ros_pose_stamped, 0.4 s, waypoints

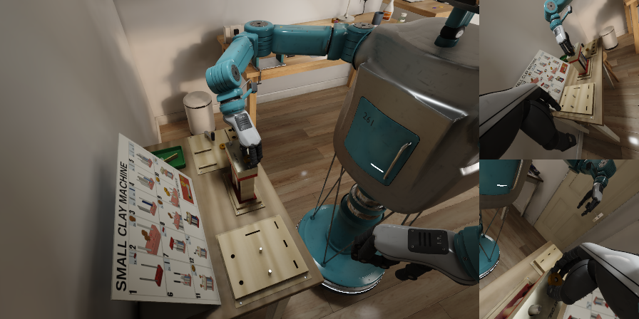R 490 -84 195, 1 -2 -100, -11 99 -2, 22, tips 14 28 124, 24 64 125, 7 65 125. L 400 280 253, 0 0 -100, -69 72 0, 35, tips 15 -12 125, 15 -81 126, 7 -43 74. Base. Camera 658 340 667, -22 -65 -72, -94 35 -3
right_pose: {position: {x: 0.4901, y: -0.0841, z: 0.1949}, orientation: {x: -0.053, y: 0.999, z: -0.009, w: 0.002}}
right_gripper: {position: 0.0220}
right_thumb: {thumb_x: 0.0143, thumb_y: 0.0277, thumb_z: 0.1239}
right_index: {index_x: 0.0245, index_y: 0.0643, index_z: 0.1252}
right_middle: {middle_x: 0.0066, middle_y: 0.0650, middle_z: 0.1251}
left_pose: {position: {x: 0.3999, y: 0.2800, z: 0.2531}, orientation: {x: 0.373, y: -0.928, z: 0.001, w: 0.001}}
left_gripper: {position: 0.0352}
left_thumb: {thumb_x: 0.0147, thumb_y: -0.0122, thumb_z: 0.1246}
left_index: {index_x: 0.0153, index_y: -0.0814, index_z: 0.1258}
left_middle: {middle_x: 0.0066, middle_y: -0.0434, middle_z: 0.0739}
base: {forward: 0.0000, left: 0.0000, turn_left: 0.000}

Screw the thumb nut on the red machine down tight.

right_pose: {position: {x: 0.4896, y: -0.0843, z: 0.1942}, orientation: {x: 0.295, y: 0.956, z: -0.003, w: 0.003}}
right_gripper: {position: 0.0063}
right_thumb: {thumb_x: 0.0173, thumb_y: 0.0406, thumb_z: 0.1206}
right_index: {index_x: 0.0223, index_y: 0.0564, index_z: 0.1229}
right_middle: {middle_x: 0.0056, middle_y: 0.0589, middle_z: 0.1230}
left_pose: {position: {x: 0.4004, y: 0.2801, z: 0.2529}, orientation: {x: 0.373, y: -0.928, z: 0.000, w: 0.000}}
left_gripper: {position: 0.0355}
left_thumb: {thumb_x: 0.0149, thumb_y: -0.0122, thumb_z: 0.1246}
left_index: {index_x: 0.0153, index_y: -0.0817, index_z: 0.1258}
left_middle: {middle_x: 0.0066, middle_y: -0.0434, middle_z: 0.0740}
base: {forward: -0.0001, left: 0.0001, turn_left: 0.000}
